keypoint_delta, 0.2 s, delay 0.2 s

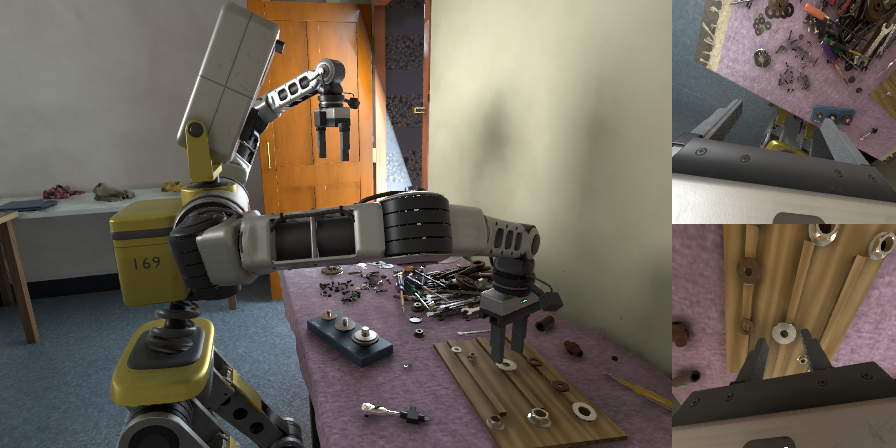R 297 424 670, 0 100 0, -85 0 -53, 46. L -11 100 1111, 0 100 0, 50 0 -87, 110. Base. Camera 472, -1 25 97, 100 4 0

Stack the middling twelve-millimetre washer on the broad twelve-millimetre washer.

R500520500500499499500499499 L500500500 B500500500
